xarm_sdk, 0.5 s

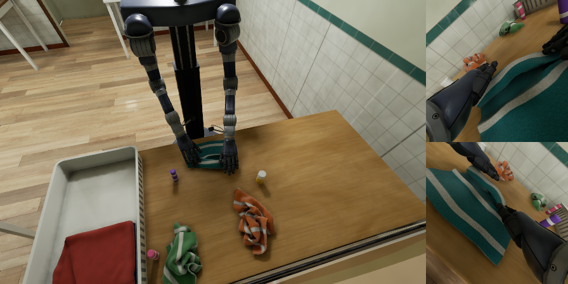R 418 -92 795, 10 11 -99, 97 23 12, 29, tips 56 104 74, 27 143 98, 4 153 103, -18 145 97, -40 123 85. L 534 80 799, 24 -10 -96, -93 24 -26, 30, tips 56 -104 75, 27 -143 97, 4 -153 102, -17 -145 97, -40 -123 85. Base. Camera 1045 -125 1733, -58 15 -80, 26 96 -1
right.set_servo_cartesian([418.2, -92.4, 794.8, 173.0, -4.5, 104.0])
right.set_gripper_position(260)
right.move_thumb(55.6, 103.7, 74.4)
right.move_index(26.8, 142.8, 98.0)
right.move_middle(4.4, 153.4, 102.5)
right.move_ring(-17.6, 144.8, 97.1)
right.move_little(-40.2, 122.8, 85.4)
left.set_servo_cartesian([533.9, 80.2, 799.3, -164.9, -2.2, -105.1])
left.set_gripper_position(264)
left.move_thumb(55.7, -103.6, 74.9)
left.move_index(26.9, -143.5, 97.1)
left.move_middle(4.5, -153.4, 102.0)
left.move_ring(-17.2, -145.3, 97.1)
left.move_little(-39.7, -123.0, 85.2)
base.move(0.0, 0.0, 0.0)

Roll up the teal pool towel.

right.set_servo_cartesian([432.7, -93.2, 790.8, 173.5, -4.6, 103.9])
right.set_gripper_position(263)
right.move_thumb(55.4, 103.4, 74.9)
right.move_index(27.1, 145.2, 91.8)
right.move_middle(4.5, 151.3, 103.1)
right.move_ring(-18.3, 143.5, 98.5)
right.move_little(-40.4, 122.9, 85.6)
left.set_servo_cartesian([534.1, 80.2, 799.1, -164.9, -2.2, -105.1])
left.set_gripper_position(266)
left.move_thumb(55.5, -103.5, 74.8)
left.move_index(26.9, -143.3, 97.2)
left.move_middle(4.5, -153.5, 101.6)
left.move_ring(-17.8, -144.6, 97.8)
left.move_little(-39.7, -122.7, 85.0)
